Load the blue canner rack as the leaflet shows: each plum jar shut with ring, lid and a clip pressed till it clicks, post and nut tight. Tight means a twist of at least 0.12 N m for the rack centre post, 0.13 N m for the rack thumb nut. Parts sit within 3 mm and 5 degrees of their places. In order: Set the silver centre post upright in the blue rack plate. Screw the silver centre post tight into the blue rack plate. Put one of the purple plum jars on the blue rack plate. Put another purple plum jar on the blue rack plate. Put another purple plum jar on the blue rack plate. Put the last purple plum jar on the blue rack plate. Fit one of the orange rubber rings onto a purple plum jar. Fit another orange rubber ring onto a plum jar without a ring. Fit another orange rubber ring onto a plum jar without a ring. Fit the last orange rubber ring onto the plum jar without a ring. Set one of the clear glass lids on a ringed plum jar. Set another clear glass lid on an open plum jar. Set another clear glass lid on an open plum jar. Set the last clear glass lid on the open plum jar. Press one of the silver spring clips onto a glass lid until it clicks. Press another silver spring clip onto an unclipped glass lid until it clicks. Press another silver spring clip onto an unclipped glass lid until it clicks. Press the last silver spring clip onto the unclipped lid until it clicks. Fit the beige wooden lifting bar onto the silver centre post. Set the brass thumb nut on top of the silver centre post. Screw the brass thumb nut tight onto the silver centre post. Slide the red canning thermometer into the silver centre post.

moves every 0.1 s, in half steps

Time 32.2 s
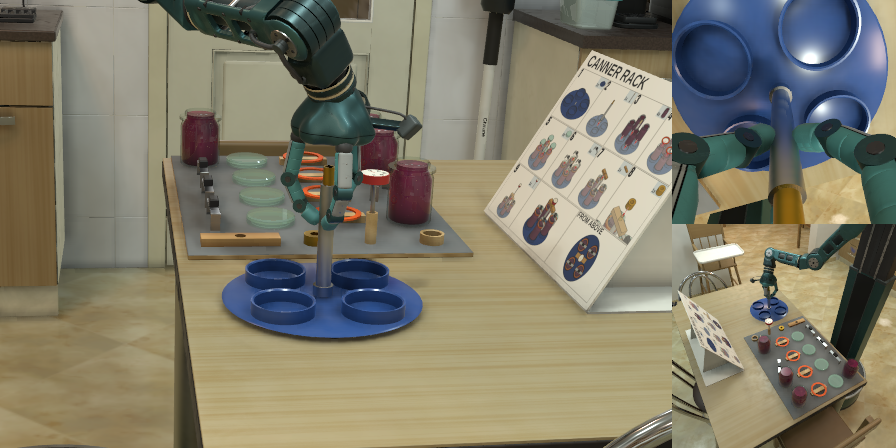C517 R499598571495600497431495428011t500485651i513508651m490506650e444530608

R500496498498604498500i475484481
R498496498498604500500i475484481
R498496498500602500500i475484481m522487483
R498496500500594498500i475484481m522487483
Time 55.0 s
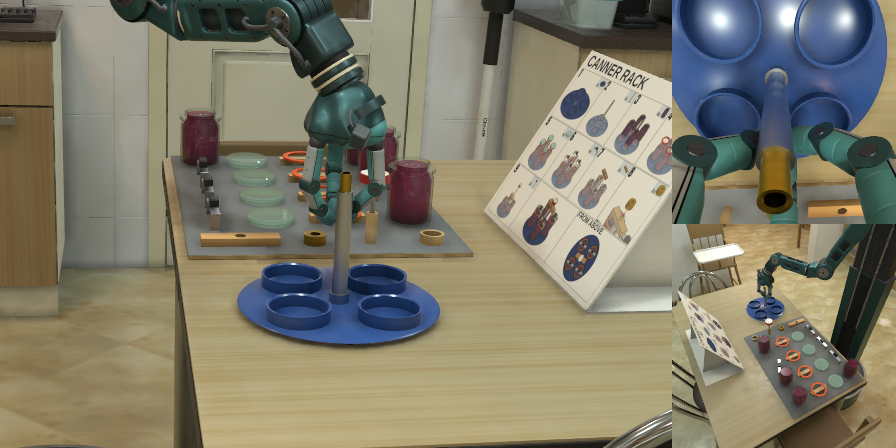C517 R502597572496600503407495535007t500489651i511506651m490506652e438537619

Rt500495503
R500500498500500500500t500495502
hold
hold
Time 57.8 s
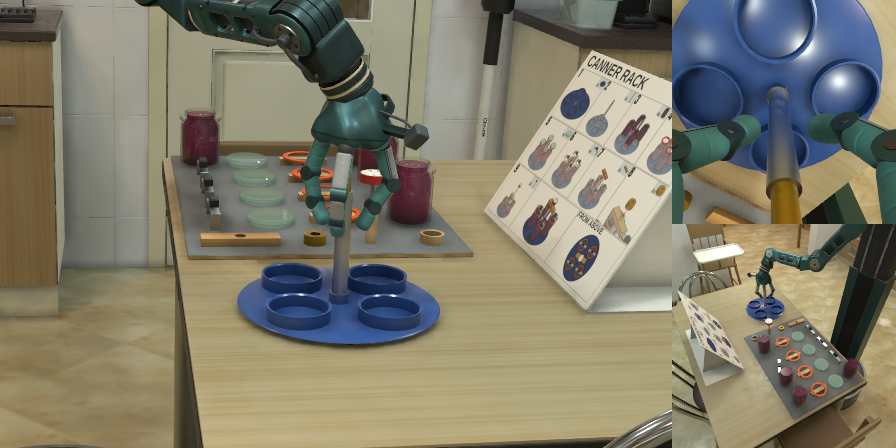C517 R504597567494600497410494456038t500472652i524514653m476514653e445531609

R500498498502400500500
R500500500500398500500
R500500500500400500500
R500498502502414500500
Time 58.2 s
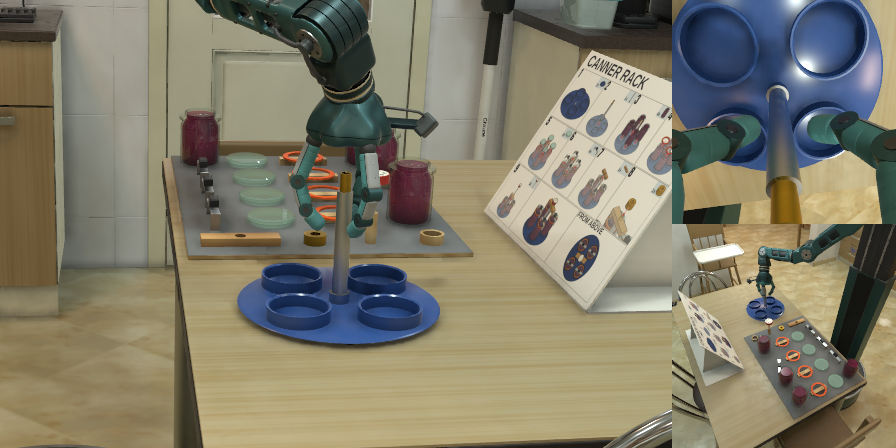C517 R504597567498600494463494407038t500472652i524514653m476514653e453521600

R502498502502432502500
R500498502502458502500
R500498500500482500500
hold
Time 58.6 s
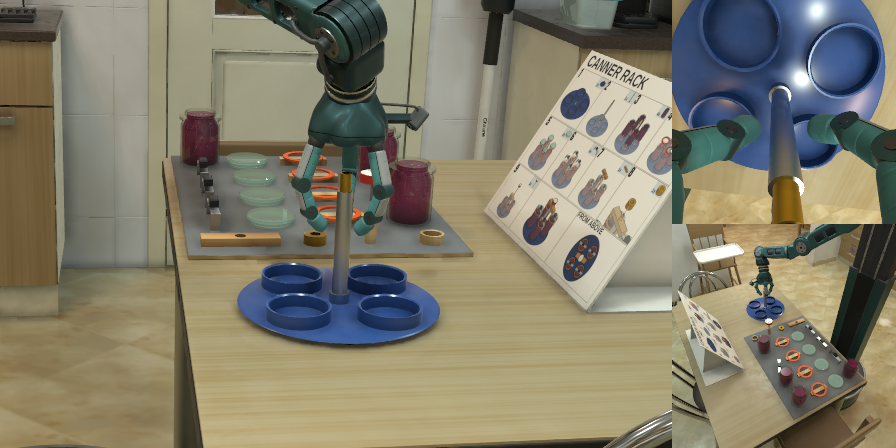C517 R504597567499600495489494401038t500472652i524514653m476514653e459514595

hold
hold
hold
hold
R502500498
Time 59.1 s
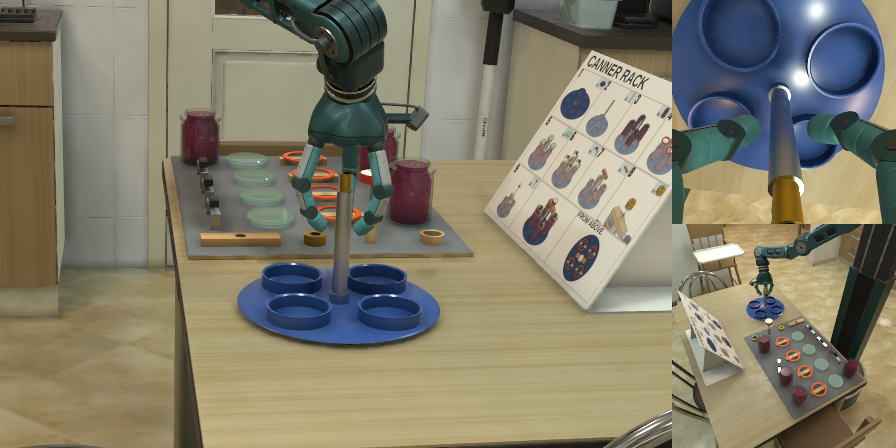C517 R504597567499600494488494401038t500472652i524514653m476514653e459514596

hold
hold
hold
R498500502502502500500t500504500i496498500m504498500
R501500504t500509500i491495500m509495500
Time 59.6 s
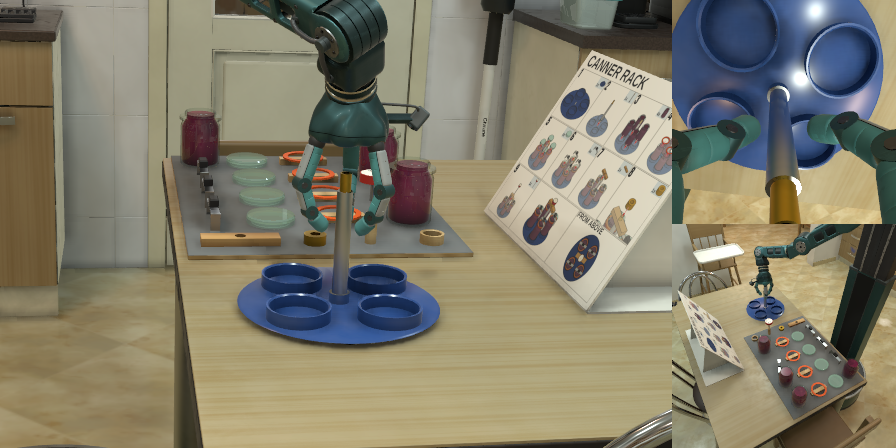C517 R504597567499600495488495401037t500473652i523514653m477513653e459513595

R501500504500502500500t500512500i489494500m511494500
R500500502500502500500t500503499i496498498m504498498
R500500502500504500500t500511495i485491492m515491492
R500500500500504500500t500504500i499500500m503498500
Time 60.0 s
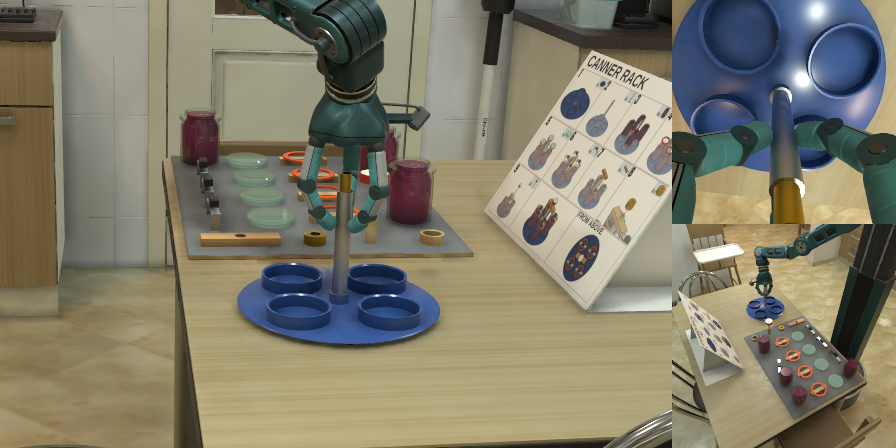C517 R505597567499600495486495401016t500483651i514508651m487508651e459514596

R500500500500504500500t500506498i492495497m508496497
R500500500500508500500t500511495i483490491m516491491
R498502500500522500500t500519488i474485481m525485481
R500500500500538500500t500518489i475486482
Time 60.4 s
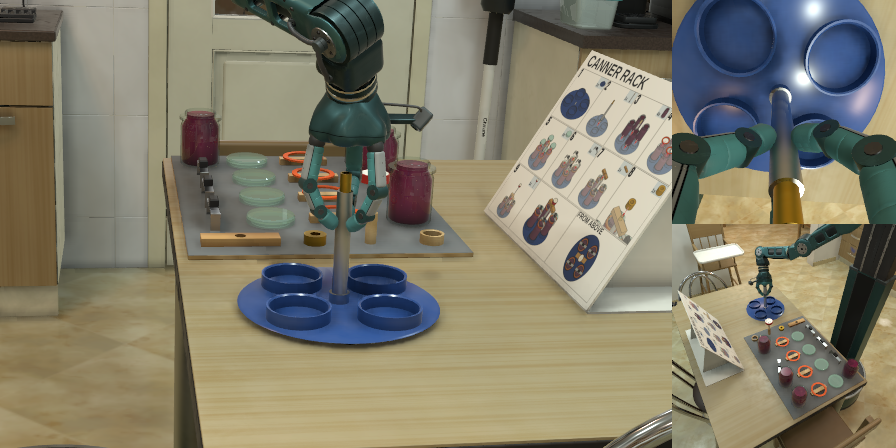C517 R505597567499600495477495403012t500485651i513507651m488507651e458516596

R500500500500558500500t500519489i475486481m525486481
R500500500500578500500t500522487i472484478m529484477
R500500502498594500500t500524485i471484477m530483476
R502500502498602500500t500525484
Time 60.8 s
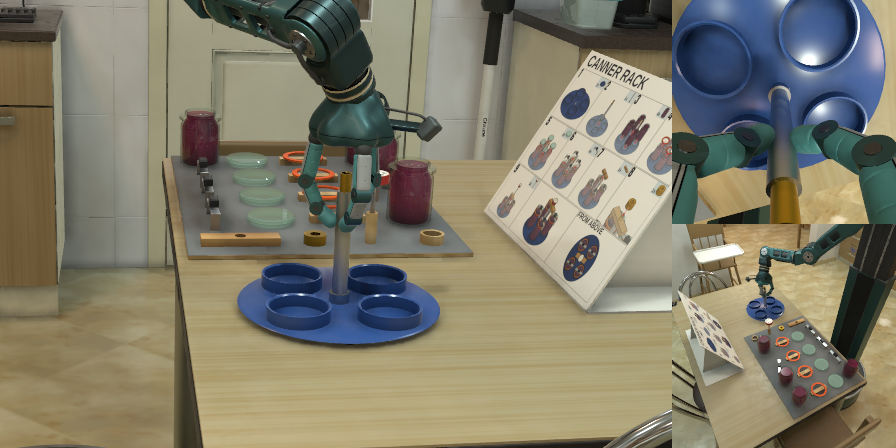C517 R504597567495600497431495428011t500485651i512507651m489506650e450525603

R502500500498598498500t500525485i470483476
R500500498500588498500
R500500500500572498500
R502500500498560500500
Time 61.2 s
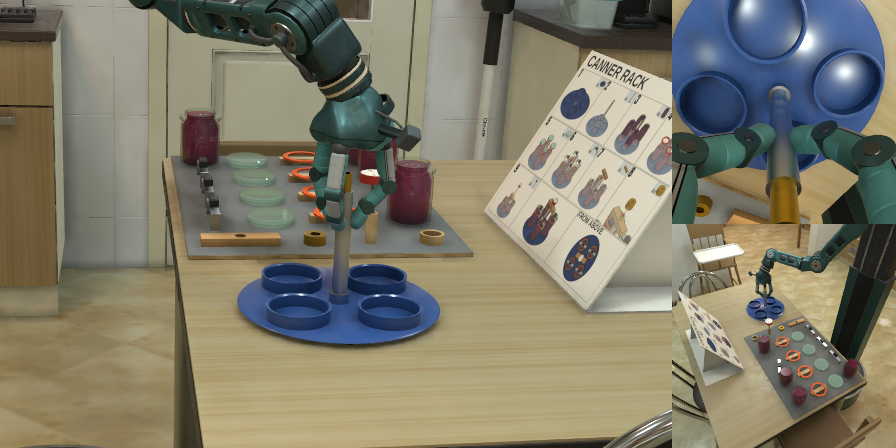C517 R504597567495600500402495483011t500484651i511507650m489506651e443532611

R504500499498550500500
R502500498498542500500
R500500498498536500500
R497500496500534500500t500522486
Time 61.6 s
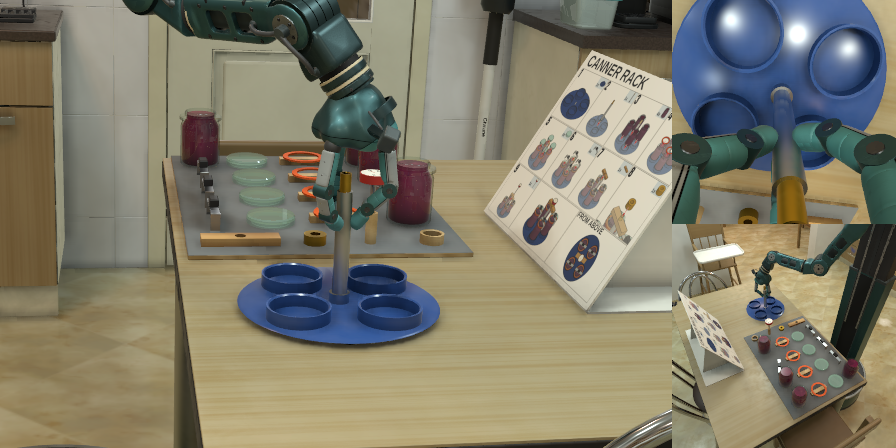C517 R505597567495600501401495515011t500486650i513508651m489506651e442534614

R498500498500532500500
R498502500500530502500
R498502502500526502500
R498500502498522500500i471484477m532482474
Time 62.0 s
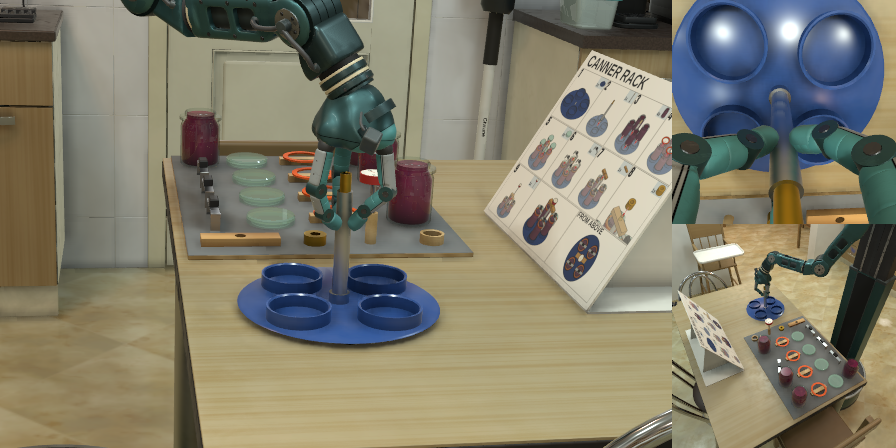C517 R505597567495600503407494535011t500487650i512507650m487508651e442535615

R500502502498514500500
R500502502i471484477m533482473
hold
R502502500500502500500i471484477m531483474
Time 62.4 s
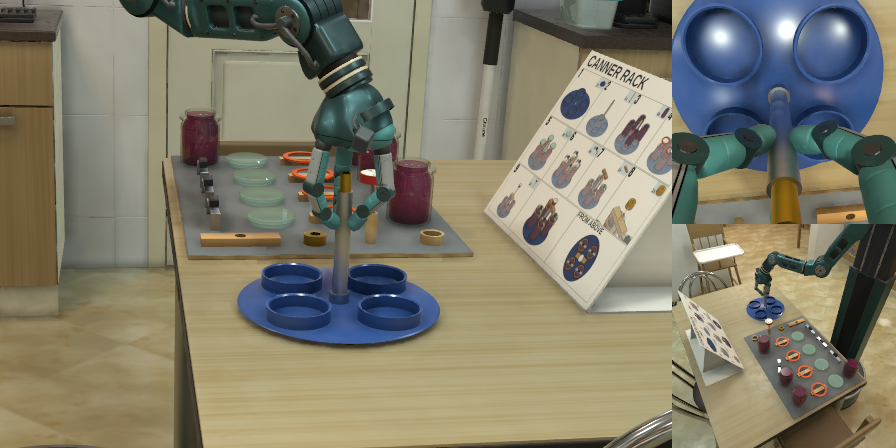C517 R504597567495600502409495540011t500485651i511507650m488507651e441535616

hold
Rt500518490i477488484m524486482
Rt500506497i492496496m509495495
R502502500500502500500t500499500i501500500m499500500
Rt500499500
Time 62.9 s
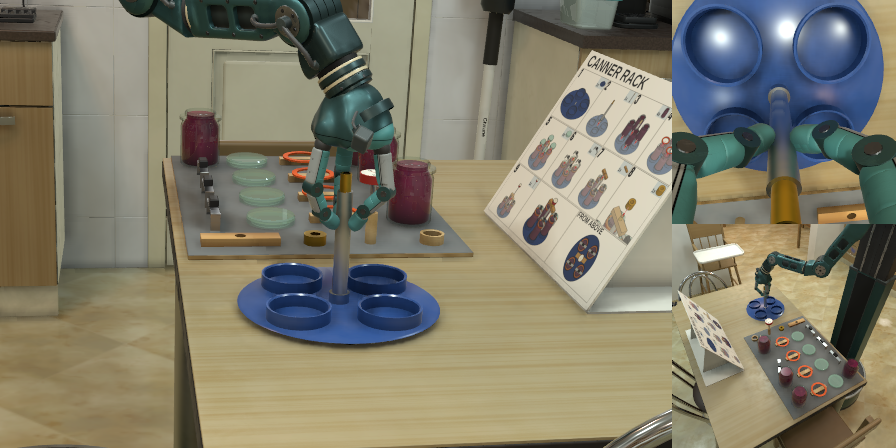C517 R504597567495600502409495541013t500484651i512507651m488507651e441535616

R502498500t500499500i501501500m499501500
R500476500497502496500t500498500i501501500m499501500
R500456500496500491500t500497500i502501500m498501500
R498466500497484492500i502501499m498501499
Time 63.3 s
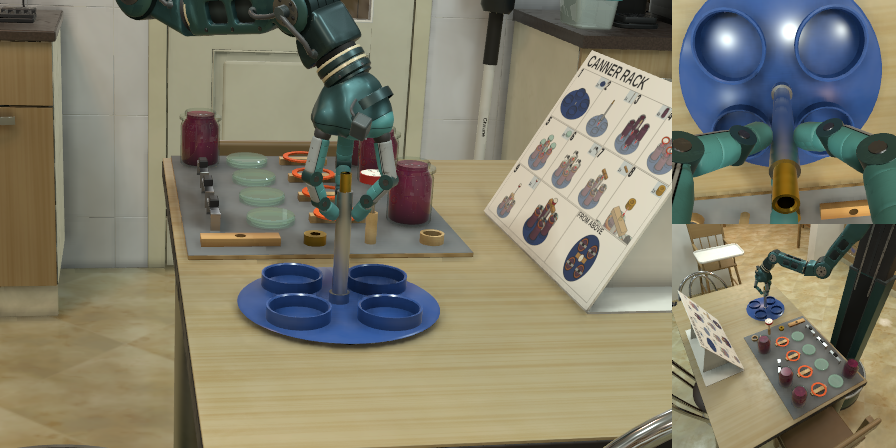C517 R505592567499600501409498542019t500481651i515509651m485509652e440536618

R498488500500464498500t500500499
R500500500500442500500t500500501i502501500m497502500
R502500498500424500500t500498501i503502501m497502501
R500502498502410500500i503502502m497502502
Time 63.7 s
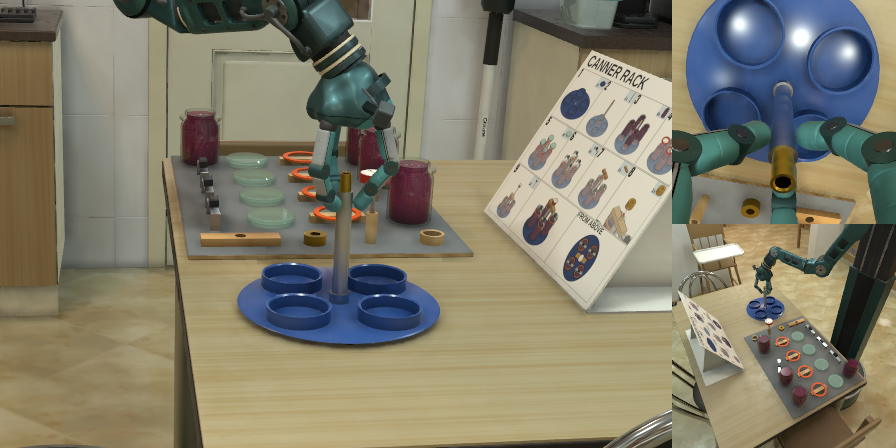C517 R504591567499600500400499503023t500480652i517510651m483510651e440535614

R502500498502402500500t500497500
R500498500500398500500t500498501i502501501m498501501
R500498500500396500500
R502500498502396500500
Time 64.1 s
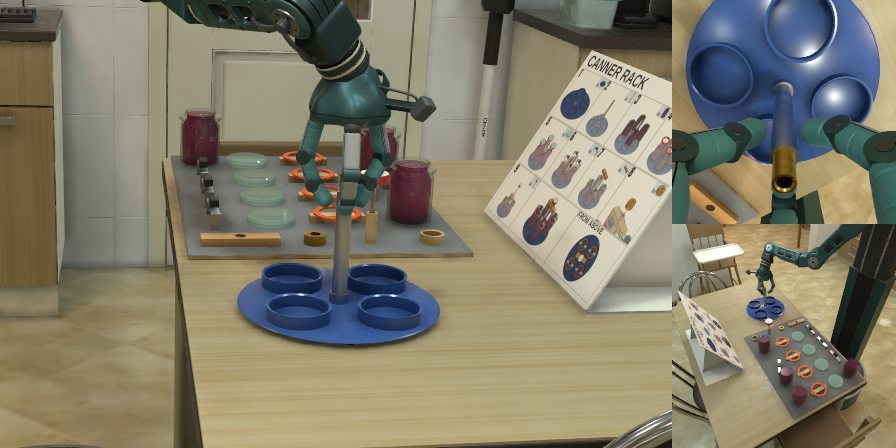C517 R504591567499600499425499434029t500477652i519511652m480511653e447528604

R502500498502400500500
R502498500502416500500
R500498502502436500500
R500498502500466500500
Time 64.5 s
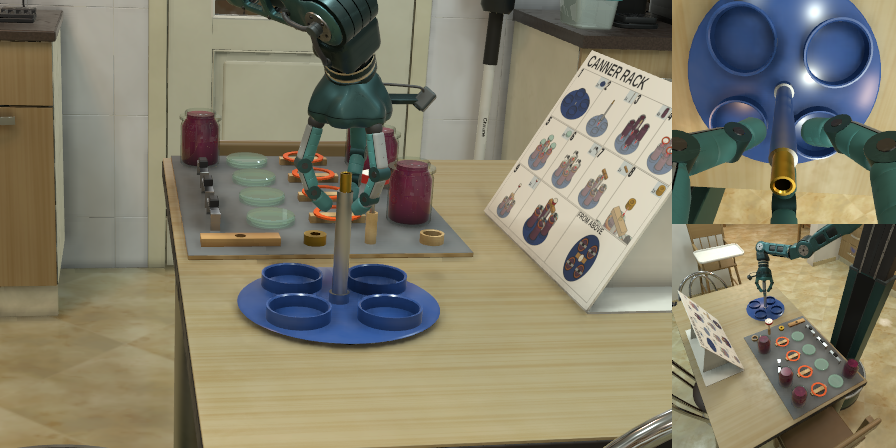C517 R505591567500600501477501403030t500477653i520511652m480512653e456516596

hold
hold
R498500500500500500500
hold
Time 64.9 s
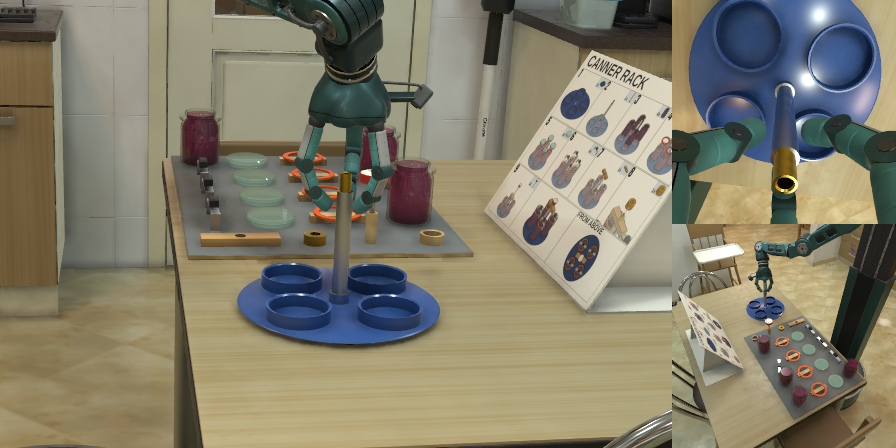C517 R504590567500600500482500402030t500477653i520511652m480512653e457515595

hold
Rt500503500i498499500m503498500
R500500500500502500500t500506500i496498500m505497500
R500500500500504500500
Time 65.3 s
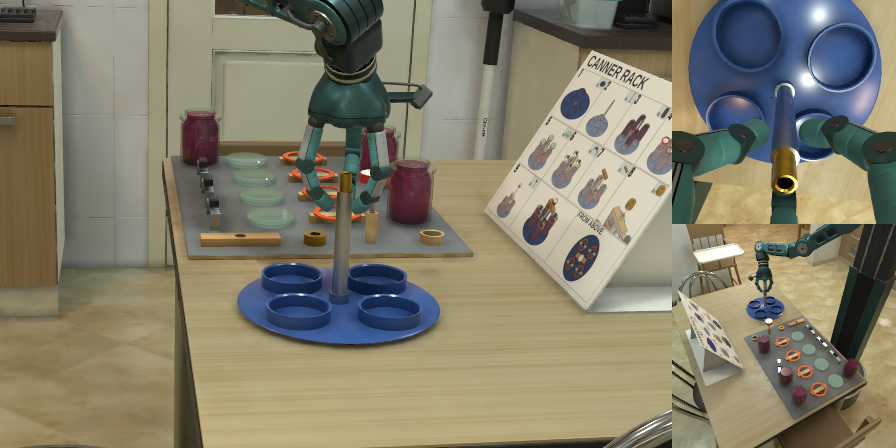C517 R504591567500600500482500402023t500481653i518510652m483510653e457515595

R500500500500510500500t500506500i496498500m505497500
R500500500500522500500t500504500i496498500m504498500
R500500498500538500500t500501500i498499500m501499500
R500500498500560500500t500508496i491495495m510494494
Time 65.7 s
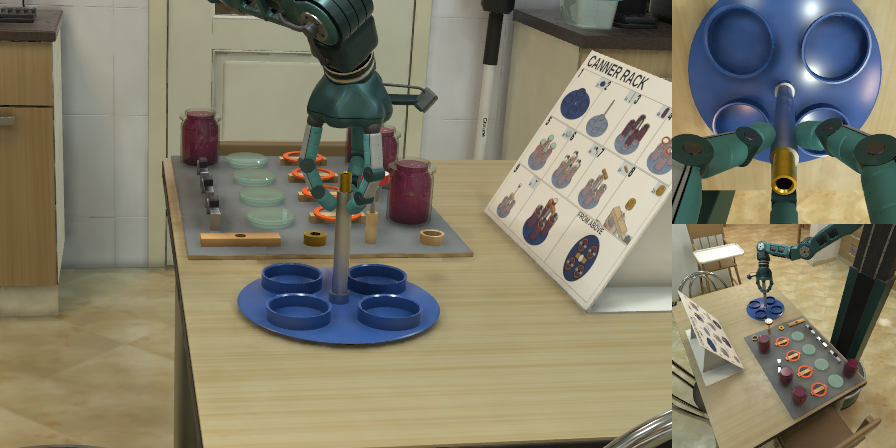C517 R504591567500600501461500408016t500484653i515509653m486508653e454519597

R500500500500578500500t500513493i485491491m516491490
R500500500498592500500i487492492
R500498500498600500500t500511494i489493493m512493493
R500498498498596498500t500512494i486492492m513492493
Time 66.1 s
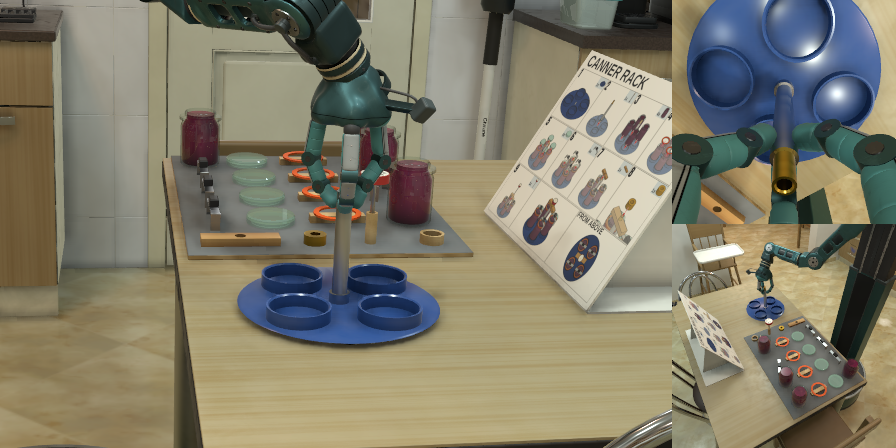C517 R504591567499600500411499454013t500485652i513508651m488507652e445529606

R500498500500586498500t500515492i483490490m517490490
R502498500500570500500t500517491i482489489m519489488
R502500500498558500500t500519489i480488487m521488486
R502500498498548500500t500518490i480488487m520488486
